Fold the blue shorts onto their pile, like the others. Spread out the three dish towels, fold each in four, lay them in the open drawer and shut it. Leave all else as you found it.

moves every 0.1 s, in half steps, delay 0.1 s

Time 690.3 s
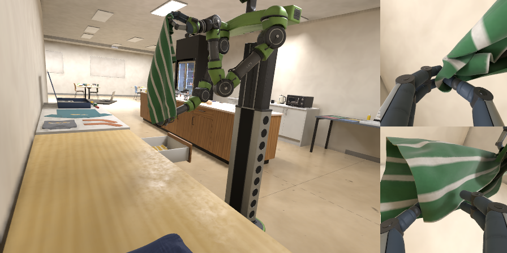C512 R458533529490433426495426567056t500463645i512536647m488536647e523518631 L470423527404482479500577437000t500506641i512491645m488491644e548502553

hold
hold
hold
hold
hold
hold
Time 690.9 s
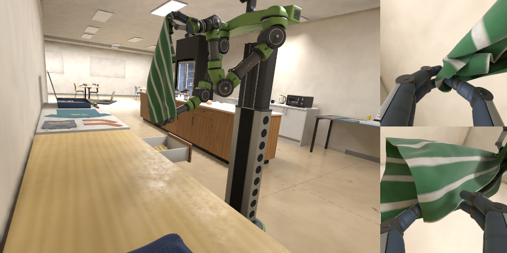C512 R457533529490433426495426568056t500463645i512536647m488536647e523518631 L470423527404482479500577437000t500506641i512491645m488491644e548502553

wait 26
R503498500i500499500m500499500
R503500500t500502500i500497499m500497499
R503502497t500508499i500493499m500493499
R504504496t500501500i500498500m500498500
R503502494t500510499i500492499m500492499
R503502494t500502501i500497500m500497500
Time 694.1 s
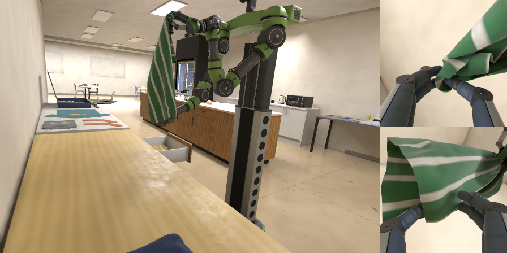C512 R458533529490433426495426568048t500467645i512532646m488532646e522518631 L470423527404482479500577437000t500506641i512491645m488491644e548502553

R503504497t500506499i500495499m500495499
R503504497t500501501i500498501m500498501
R503504497t500508498i500495499m500495499
R504504496t500518495i500487497m500487497
R504504496t500527489i500478493m500478493
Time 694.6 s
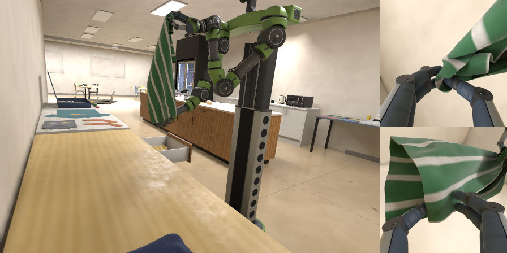C512 R457534528490433426495426568026t500480643i512523645m488523645e521517629 L470423527404482479500577437000t500506641i512491645m488491644e548502553

R504504496t500523490i500480494m500480494
R503502494t500514495i500486496m500486496
R503502494t500503501i500494500m500495500
R504504496t500499503i500498501m500499501
R504504496t500497504i500499501m500500502
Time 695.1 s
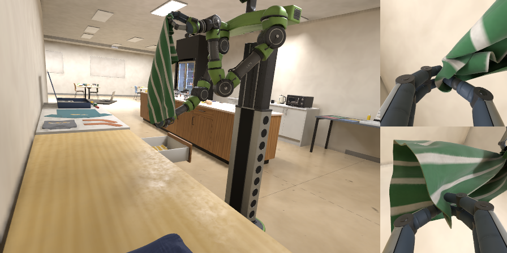C512 R458535526490433426495426568000t500497638i512509643m488508643e520517628 L470423527404482479500577437000t500506641i512491645m488491644e548502553

R503504497t500496504
R503504497i500499501m500500501
R503504497t500500501i500499501
R504502496t500503500i500497500m500498500
R504502496t500505498i500496499m500496499
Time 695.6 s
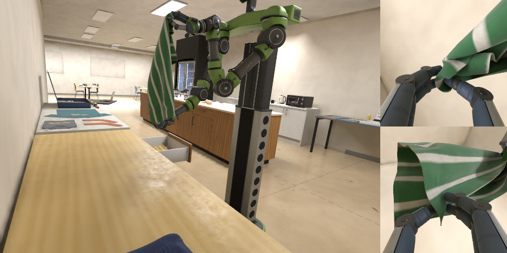C512 R458537526490433426495426568000t500494642i512508645m488508644e519516627 L470423527404482479500577437000t500506641i512491645m488491644e548502553

Rt500511495i500491497m500491497
R503502497t500513493i500488495m500488495
Rt500518489i500484492m500485493
R501500499t500519489i500483492m500484493
R503500500m500485493
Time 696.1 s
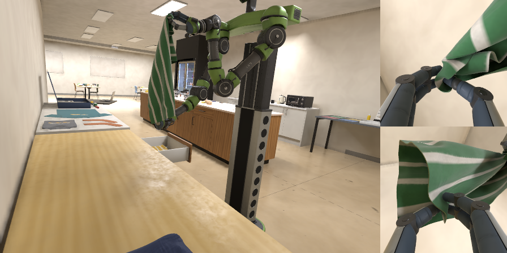C512 R458537525490433426495426568000t500496642i512506644m488505644e518515626 L470423527404482479500577437000t500506641i512491645m488491644e548502553

hold
Rm500485492
Rt500519489
hold
hold
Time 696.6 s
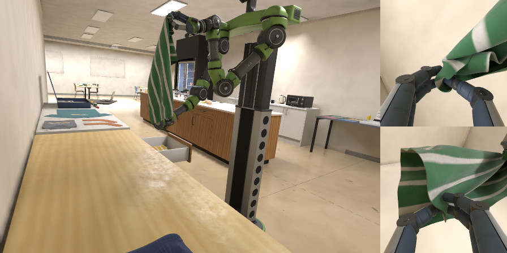C512 R458537525490433426495426568000t500496642i512506644m488505644e518515626 L470423527404482479500577437000t500506641i512491645m488491644e548502553

hold
hold
Ri500483492
hold
hold
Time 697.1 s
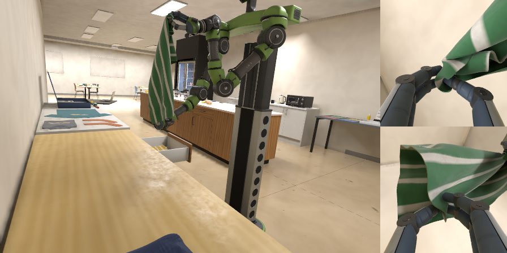C512 R458537525490433426495426568000t500496642i512506644m488505644e518515626 L470423527404482479500577437000t500506641i512491645m488491644e548502553

hold
hold
hold
hold
hold
hold
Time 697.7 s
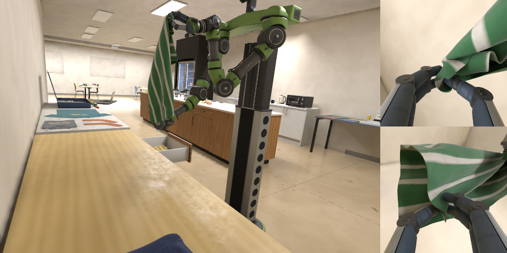C512 R458537525490433426495426568000t500496642i512506645m488505644e518515626 L470423527404482479500577437000t500506641i512491645m488491644e548502553

hold
hold
hold
hold
hold
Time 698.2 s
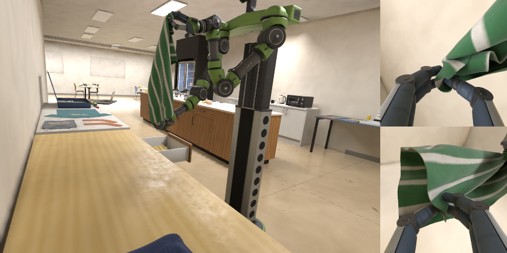C512 R458537525490433426495426568000t500496642i512506645m488505644e518515626 L470423527404482479500577437000t500506641i512491645m488491644e548502553

hold
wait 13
R500494506500496506500 L508502491501500501500
R495488512502490513500 L513504480504500501500
R490480520505482521500 L522510464507500504500
R484476526508476527500 L529516451509502505500
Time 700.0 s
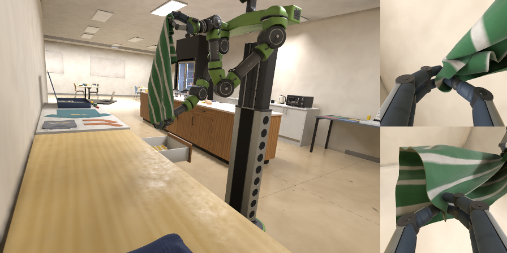C512 R457537526494433426496426567000t500496642i512506644m488505644e517515626 L471424525404482479499578438000t500506641i512491645m488491644e549502552

R482470532511472532500 L533520441509500505500
R480468533511470535500 L534520436509500505500
R482468535513470536500 L535520435509500505500
R480466536513472536500m500484492 L535520435510502507500
R482466538514474538500 L537520433510502507500
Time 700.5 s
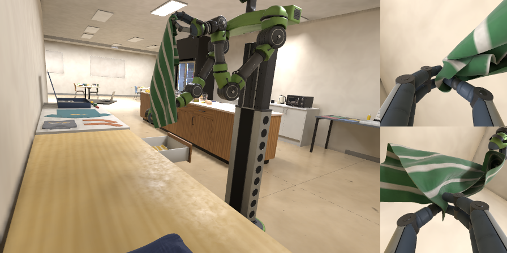C512 R454531532525442422501420560000t500496642i512506644m488505644e507511627 L477428512404480478496582443000t500506641i512491645m488491644e557506543

R482466538514476538500 L537520433510500507500
R482464538516476539500 L540520433510500507500
R482464538517478537500 L538522432510500507500
R480464536519480539500 L538522432510500507500
R480464536519482539500 L537524433512500508500
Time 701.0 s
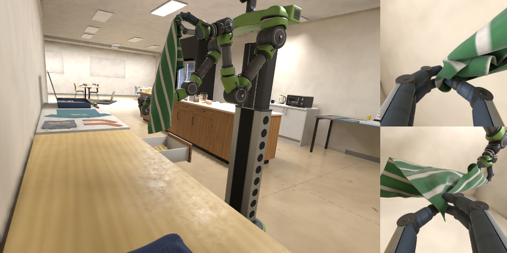C512 R450525539549460423513416552000t500496642i512505644m488505644e500507628 L483432498405478477492586449000t500506641i512491645m488491644e565510536

R482464538520484540500 L537526433513502507500
R483460536519486542500 L535530435516502506500
R490456532520488543500 L533542441523504507500
R497450524520490543500 L530552446531506507500
R501446520522494542500 L528562452537508507500
